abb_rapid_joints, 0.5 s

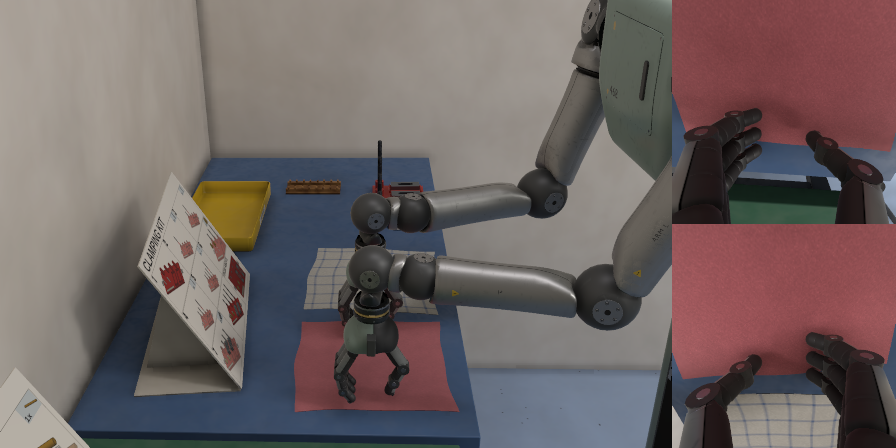R joints 15 -3 -16 82 5 -96 14, 543 -116 869, 1 0 -100, 100 -6 1, 49, tips 0 -34 145, 23 33 146, 0 33 146, -23 32 147. L joints 18 -4 -17 78 7 -95 7, 555 103 871, 1 0 -100, -100 7 -1, 50, tips 0 34 145, 23 -33 147, 0 -33 146, -23 -32 146. Torso joints 904. Base. Camera 633 1168 1699, -2 -90 -43, -100 3 -2
T_ROB_R: MoveAbsJ [14.9,-3.3,-15.6,81.5,5.0,-95.8,14.2], vmax, fine, tool0;
T_ROB_R: g_MoveTo 49.3;
T_ROB_R: Set_thumb [0.0,-34.3,144.8];
T_ROB_R: Set_index [23.0,32.6,146.5];
T_ROB_R: Set_middle [0.0,32.7,146.4];
T_ROB_R: Set_ring [-23.0,32.4,146.6];
T_ROB_L: MoveAbsJ [17.6,-4.3,-16.8,77.9,6.6,-95.3,6.5], vmax, fine, tool0;
T_ROB_L: g_MoveTo 49.5;
T_ROB_L: Set_thumb [0.0,34.1,144.5];
T_ROB_L: Set_index [23.0,-32.8,146.7];
T_ROB_L: Set_middle [0.0,-33.1,146.4];
T_ROB_L: Set_ring [-23.0,-32.5,146.3];
Set_torso [904.5];
Set_base [0.0,0.0,0.0];

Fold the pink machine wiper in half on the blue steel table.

T_ROB_R: MoveAbsJ [14.9,-3.4,-15.5,79.8,5.0,-94.1,14.2], vmax, fine, tool0;
T_ROB_R: g_MoveTo 50.0;
T_ROB_R: Set_thumb [0.0,-34.8,144.8];
T_ROB_R: Set_index [23.0,33.0,146.5];
T_ROB_R: Set_middle [0.0,33.0,146.4];
T_ROB_R: Set_ring [-23.0,32.8,146.6];
T_ROB_L: MoveAbsJ [17.7,-4.5,-16.6,76.1,6.5,-93.6,6.4], vmax, fine, tool0;
T_ROB_L: g_MoveTo 50.2;
T_ROB_L: Set_thumb [0.0,34.5,144.6];
T_ROB_L: Set_index [23.0,-33.1,146.7];
T_ROB_L: Set_middle [0.0,-33.5,146.4];
T_ROB_L: Set_ring [-23.0,-32.7,146.4];
Set_base [0.2,-0.3,0.0];
